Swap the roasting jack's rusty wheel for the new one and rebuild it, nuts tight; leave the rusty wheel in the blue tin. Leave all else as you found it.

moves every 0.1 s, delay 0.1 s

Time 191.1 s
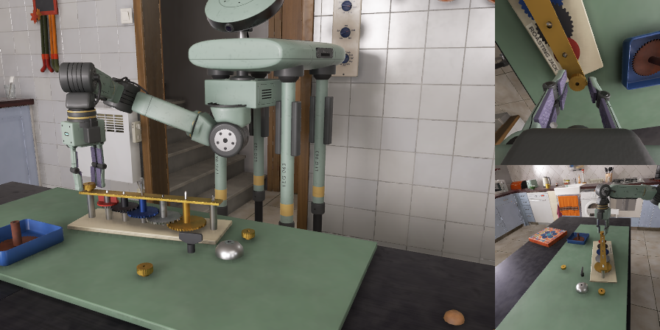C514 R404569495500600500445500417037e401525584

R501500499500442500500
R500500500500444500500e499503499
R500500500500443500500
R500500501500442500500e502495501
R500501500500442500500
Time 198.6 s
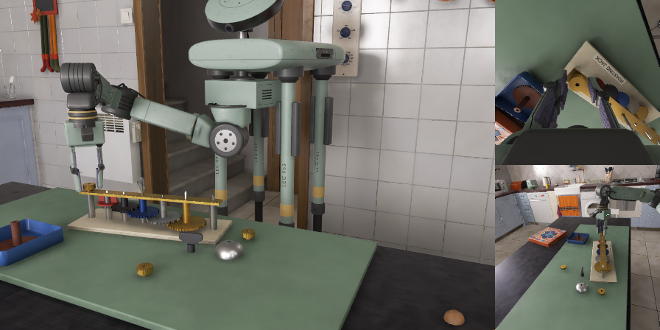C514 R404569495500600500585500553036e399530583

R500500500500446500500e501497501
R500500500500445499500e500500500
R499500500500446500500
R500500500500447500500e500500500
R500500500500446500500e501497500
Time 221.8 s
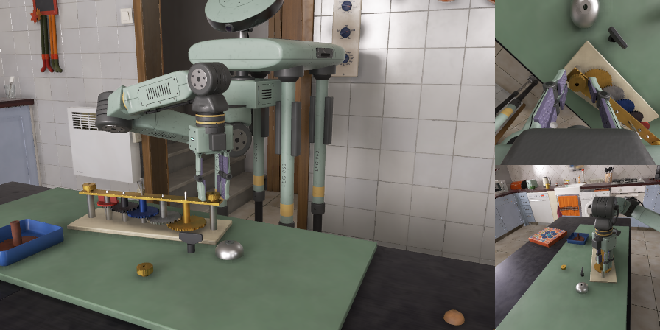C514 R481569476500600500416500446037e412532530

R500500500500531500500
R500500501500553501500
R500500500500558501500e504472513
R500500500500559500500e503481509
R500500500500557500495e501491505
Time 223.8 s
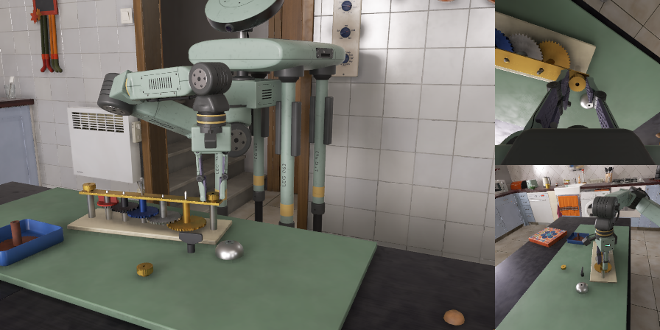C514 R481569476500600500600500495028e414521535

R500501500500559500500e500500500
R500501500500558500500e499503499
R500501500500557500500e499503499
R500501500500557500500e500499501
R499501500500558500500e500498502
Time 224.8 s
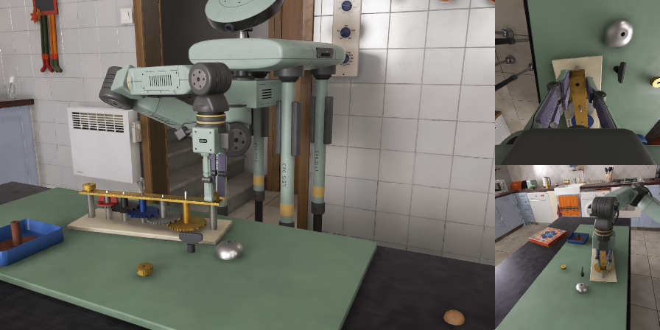C514 R481569476500600500465500406028e415517537

R500501500500500500500
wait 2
R499500500500479500510e496513495
R499500500500458500508
R500500500500449500500
R501500501500449500500
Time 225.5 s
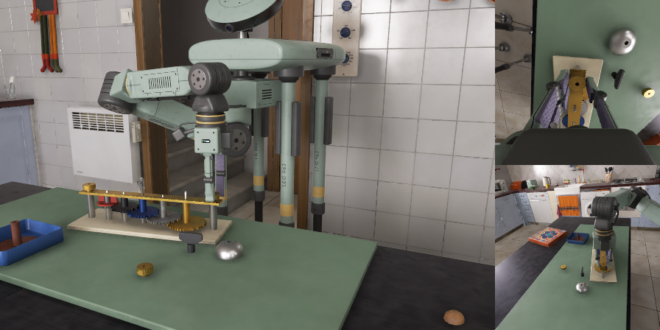C514 R481569476500600500492500400032e414521535

R500500500500448500500e496524489
R500500499500449500500e498518491
R500500500500449500500e500505497
R500500500500449500500e500500500
R500500500500448500500e500498501
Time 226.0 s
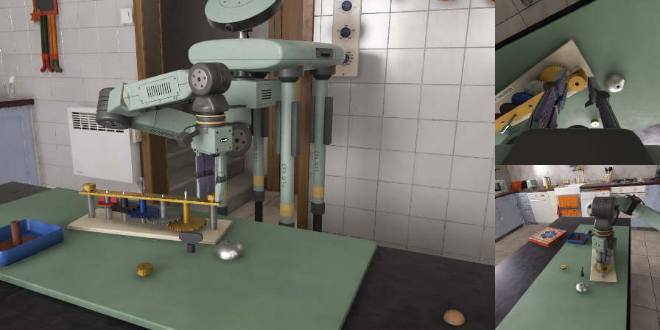C514 R481569476500600500575500434036e412529531

R500500500500450500500e500500500
R500500501500450500500e500497502
R500500500500449500500
R500500500500450500500e500500500
R501500500500449500500e499501500
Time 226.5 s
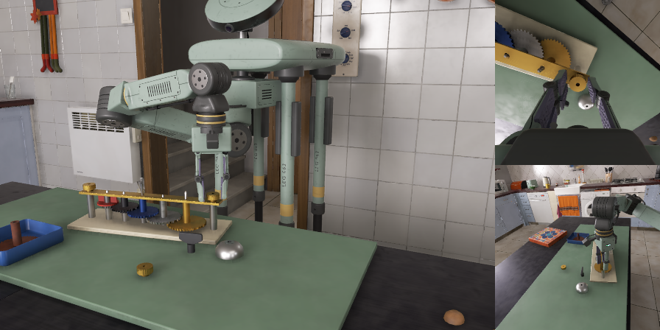C514 R481569476500600500598500521036e412529531

R500500501500449500500e500495503
R500501500500455500487
R499500500500490500500
R500500500500527500500
R500500500500546500500
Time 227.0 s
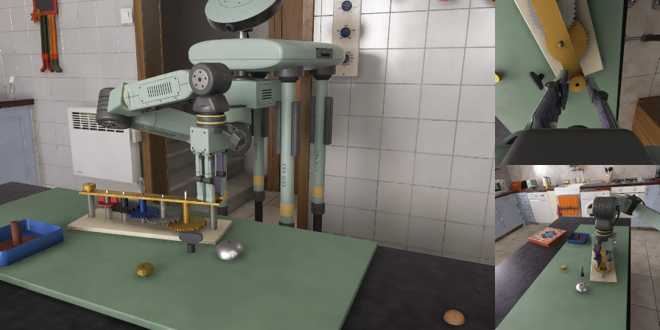C514 R481569476500600500561500579029e412529531

R500500499500549500490
R500500499500541500490
R500500500500533500490e502491504
R500500500500528500500e499501500
R500500500500528500500
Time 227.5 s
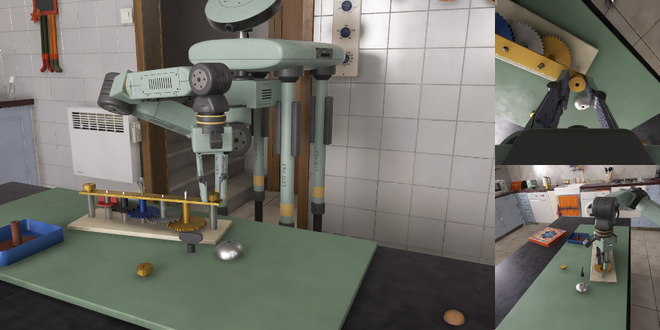C514 R481569476500600500599500516028e414520535

R500500499500528500500e500498501
R499500499500527500500e499505498
R499500500500527500500e499504499
R499500500500528500500
R499500500500528500500e499502499
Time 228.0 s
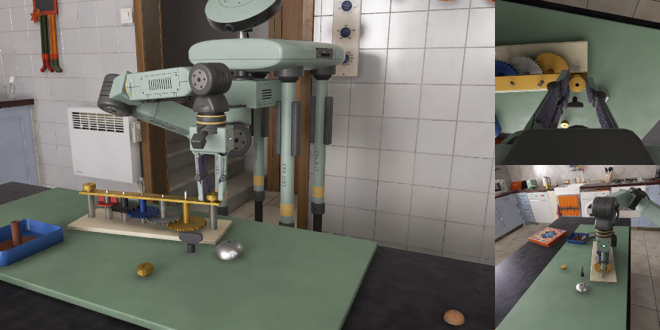C514 R481570476500600500594500466028e414521535

R499500500500528500500e499505497
R499499500500527500500
R499499500500528500500e500500501
R499499500500528500500e499506498
R499499500500528500500
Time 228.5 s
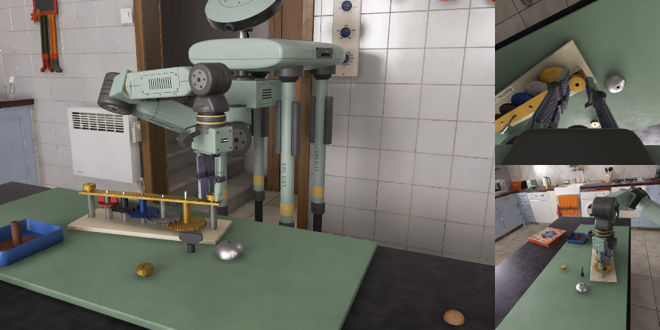C514 R481570476500600500565500424028e414521535

R499499500500527500500
R499499500500528500500e500498501
R499499500500529500500e499505497
R499499500500528500500
R500500500500500500500
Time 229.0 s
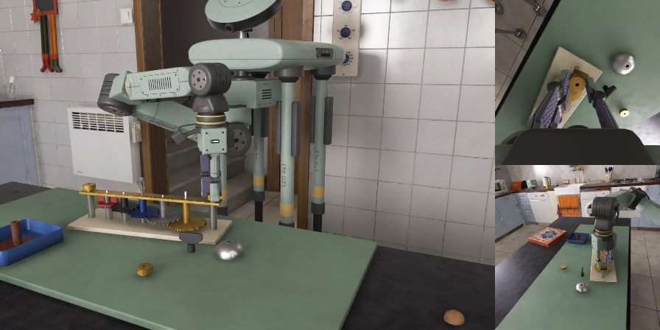C514 R481570476500600500521500402028e413521535

hold
hold
hold
hold
R500500500500498500514
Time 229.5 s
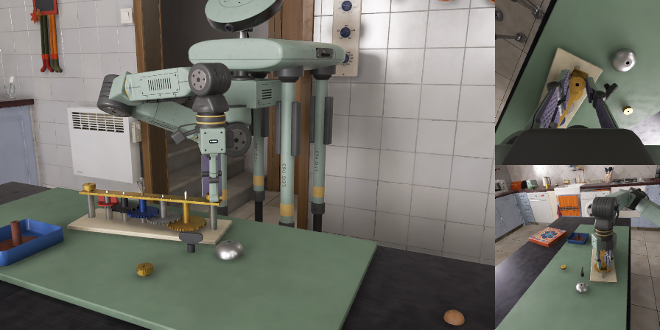C514 R481570476500600500520500402028e413522535

hold
R500500500500499500500
hold
hold
hold
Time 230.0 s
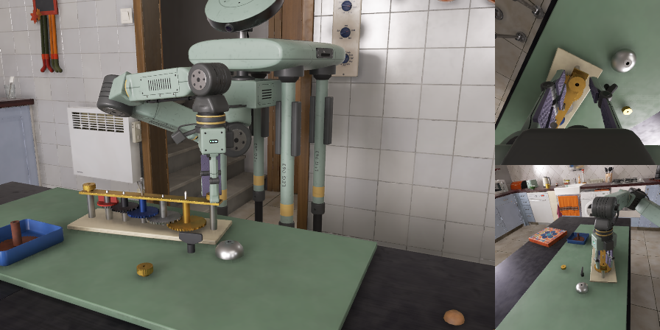C514 R481570476500600500521500402042e413522535

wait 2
R500495500500500500529
R500491500500499500500
R501489498500490500500
R502490495500480501500
R503492493500470501500
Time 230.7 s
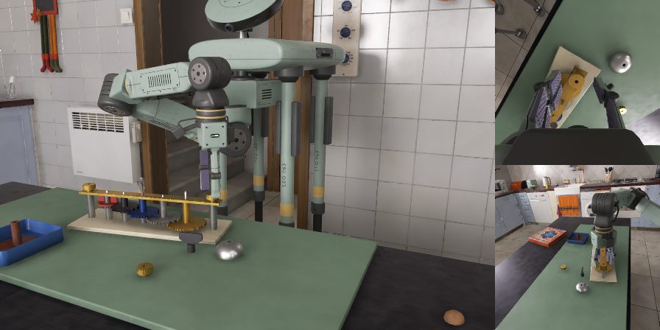C514 R481566475500600500530500405061e414521534

R503494492500464500500
R503495491500460500500
R504496489500460500500
R504498489500460500500
R504500490500460500500e506501491
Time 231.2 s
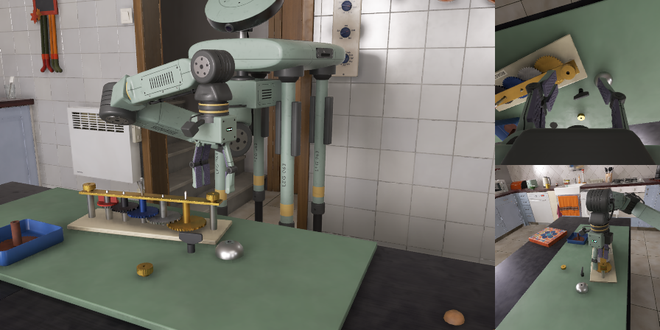C514 R483563471500600500583500444071e416526527

R504500490500460500500e506500492
R504499490500460500500e506497494
R504501489500460500500e506497494
R504501489499460500500
R504501489499460500500e506504491
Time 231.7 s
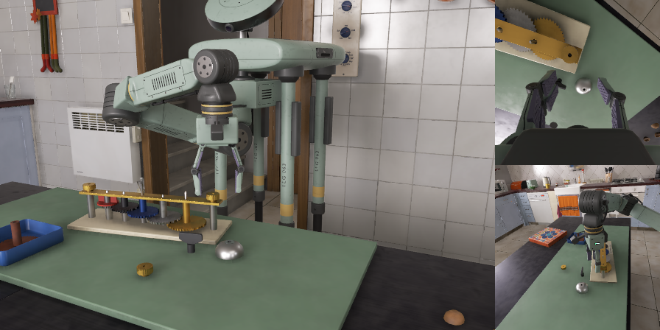C514 R485563465500600500599500515071e420526523

R505503486500460500500e508498492
R509509477500459500500e513503484
R512517468500460500500e517511477
R511531469500460500500e514511481
R508539476499461500500e508515486
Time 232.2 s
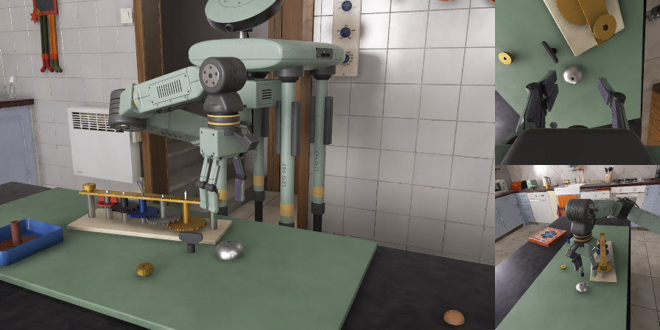C514 R490569453500600501563500577071e426529515

R504534488499467500500e501518492
R502525495499474500500e498516496
R501512499499485500500
R500504500500494500500
R499501500500499500500
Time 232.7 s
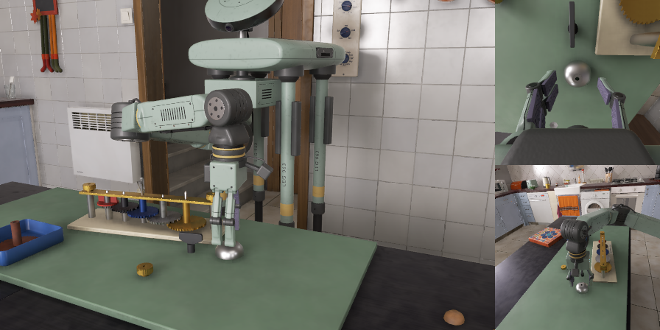C514 R492581449500600500523500597071e428536510

hold
R500501501
R500509501
R500519500
R500521500
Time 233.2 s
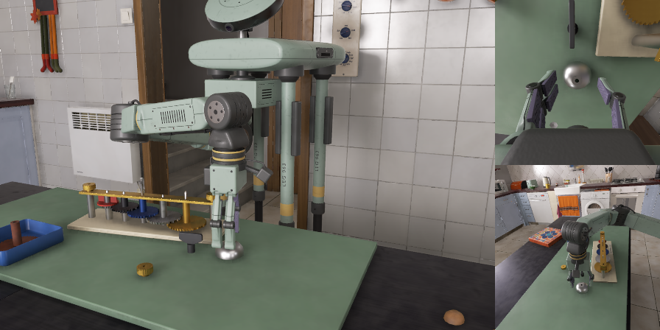C514 R491584449500600500522500597071e427537511

R500516500500500499460
R500509501500500500460
R500503500500500500460
R500500500500500500460
R500500500500501500460
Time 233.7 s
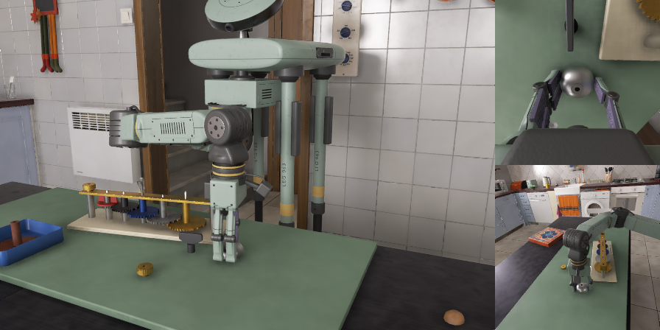C514 R491590449500600500522500597058e426540510

R500500500500500500490
R500500500500500500490
R500500500500500500490
hold
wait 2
R499487501
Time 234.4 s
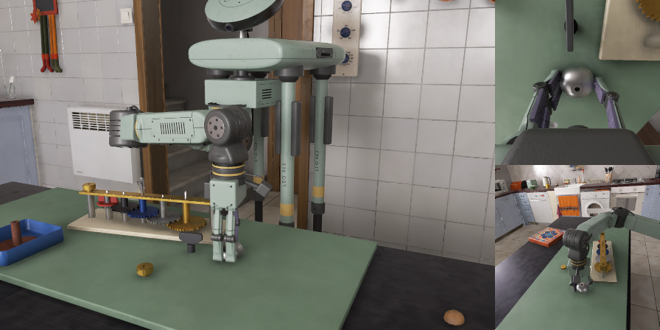C514 R491590449500600500523500597057e426540510

R497474502
R490460507
R482453514
R472455520
R466462525
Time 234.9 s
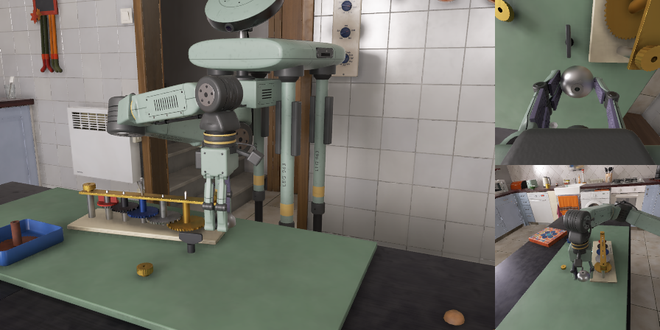C514 R486573453500600500523500597057e424533514

R461471529
R458476531e476482544
R456482532e477484547
R455485533
R455488533
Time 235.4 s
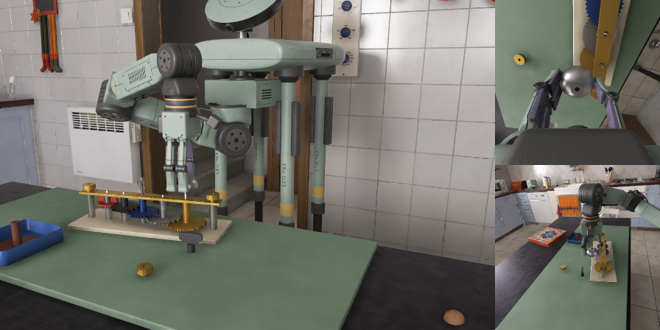C514 R464559468500600499523501597057e412525534

R454490533e483496548
R455494533e487492552
R458498532e488498548
R470505523
R484510512
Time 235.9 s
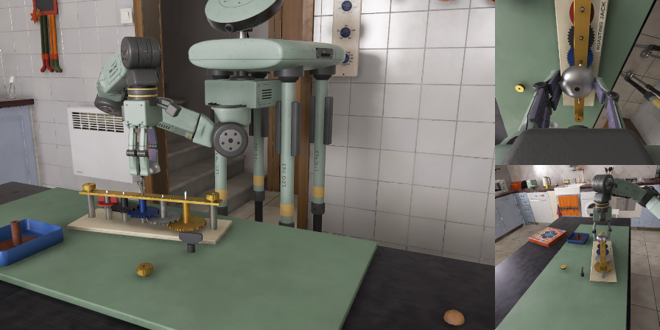C514 R441556485500600499523501597057e403524560

R493508504
hold
hold
R500500500
hold
R500503500
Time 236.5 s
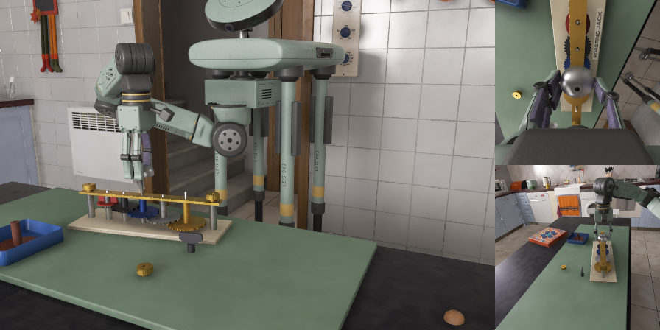C514 R438559487500600500523500597057e401526564

R500506500
R500511500
R500515500
R500520500e499501507
R500521500e501494510
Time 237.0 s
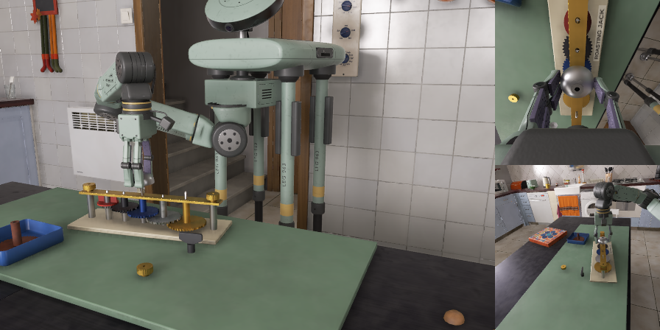C514 R438565487500600500523500597057e400529564

R500516500e501495507
R500509500
hold
R500501500
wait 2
R500501500500500500514
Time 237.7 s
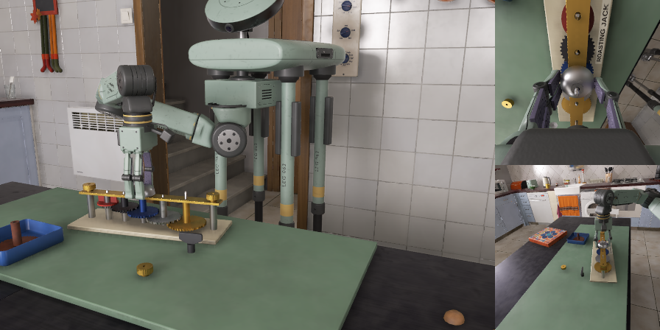C514 R438571487500600500523500597057e400527567

R500500500
hold
hold
hold
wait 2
R500487500500497500470
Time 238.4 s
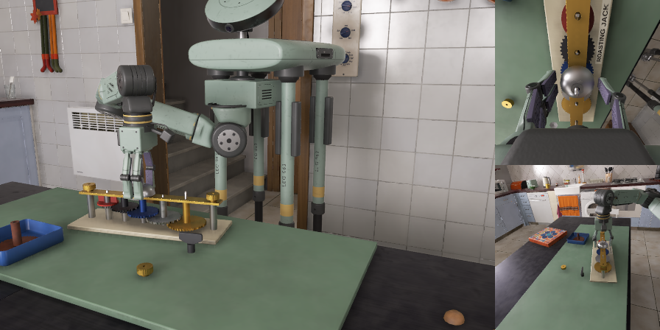C514 R438571487500600500523500597071e400527567

R500474499500494500500
R502463491500490500500
R505464480500488500500
R509483465500488500500
R512505453500487500500
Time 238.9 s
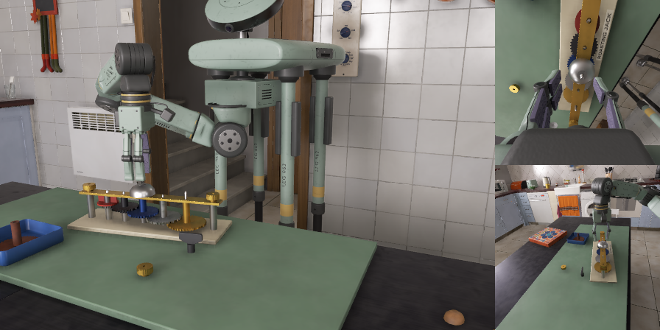C514 R439557483500600500510500599052e403522561

R513519446500487500500
R513522446500487500500
R513523446499487500500
R513524446499487500500
R512523448499487501500
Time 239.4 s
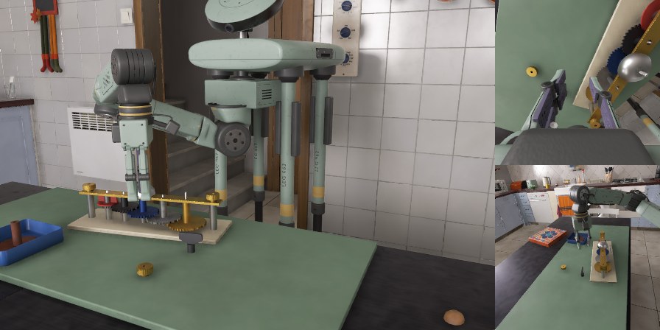C514 R446564456501600501487499599041e411526536

R512524449499488501500
R512528452499490500500
R510531457499492500500
R507529471498495501500
R503522486
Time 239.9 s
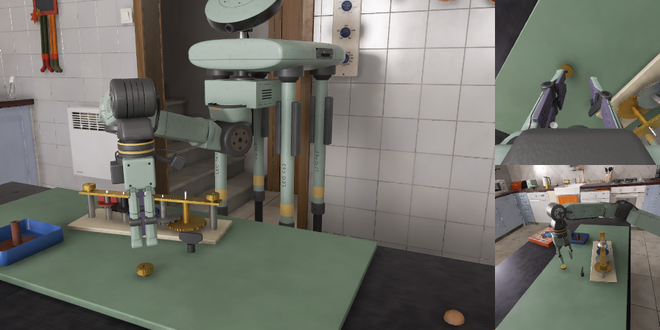C514 R453577431501600501467499594041e424534514

R500513495
hold
R500501500500500500500
hold
hold
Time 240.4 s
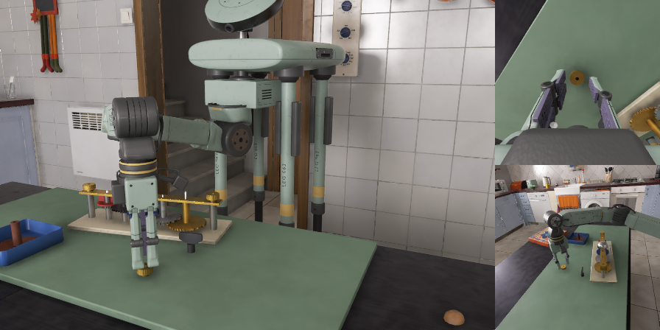C514 R454583427500600500466500594041e425537512

R500507500
R500513501
R500514500
R500509500500500500460
R500505500
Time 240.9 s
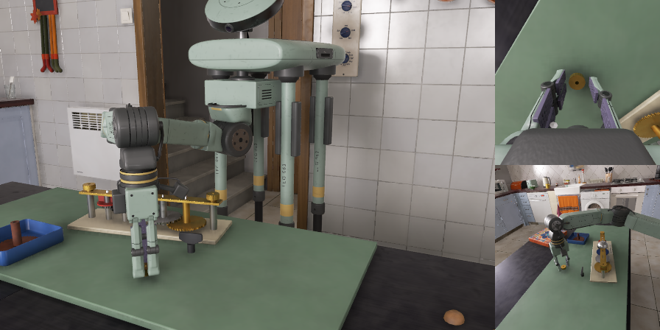C514 R454588427500600500466500594041e425539512

R500503500
hold
hold
R499490503500493500500
R498478508500484500500
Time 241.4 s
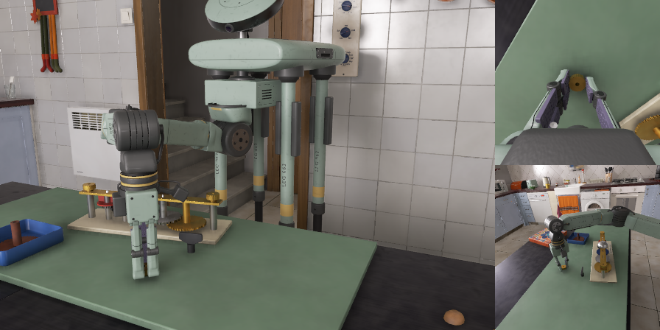C514 R454589427500600500465500594028e425540512

R496466518500476500500
R493461529500471500500
R491462537500469500500
R490465541501469500500
R490469544501469500500
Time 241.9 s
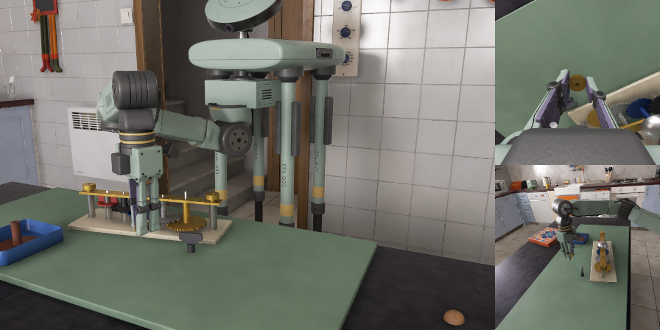C514 R450571441500600499426500567028e418532521

R489470545501469500500e482481539
R488472547501468499500e484480540
R489472547501468499500
R489474546501469500500
R489475546501470500500
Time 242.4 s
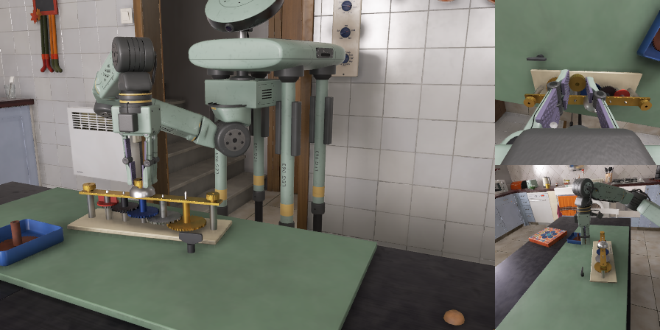C514 R444556465500600499401500516028e409525541

R489476547502473500500e490493537
R489481543501480500500e494487539
R492489532501489500500e496492531
R495497521
R498501510
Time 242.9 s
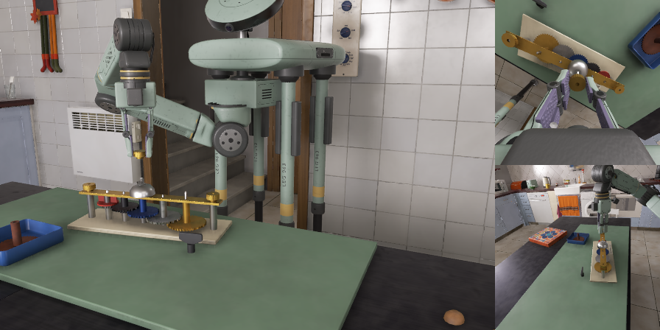C514 R439547485500600499402500480028e403522559

hold
hold
hold
R499511499
R499521499
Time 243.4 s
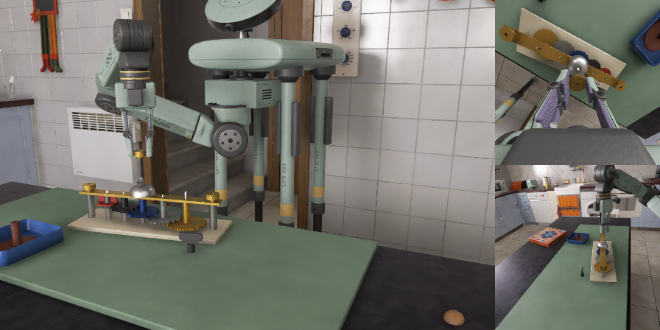C514 R438547487500600500402500481028e403523561

R499526500
R500524500
R500519500
R500513500
R500509500
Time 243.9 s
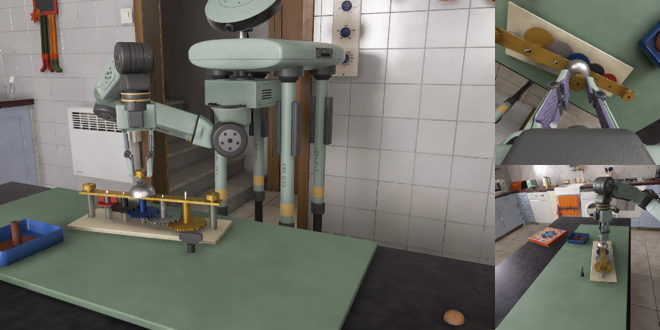C514 R438559487500600500402500481028e400529562

R500508500
R500506500
hold
hold
R500500500
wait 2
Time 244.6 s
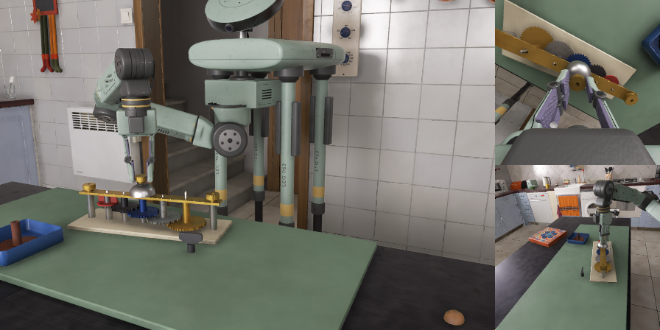C514 R438562487500600500402500481028e400531563

hold
R500500500500523500505
R500501500500545500500
R500501500500555500500
R500501500500556500500e509474512
R500501500500556500500
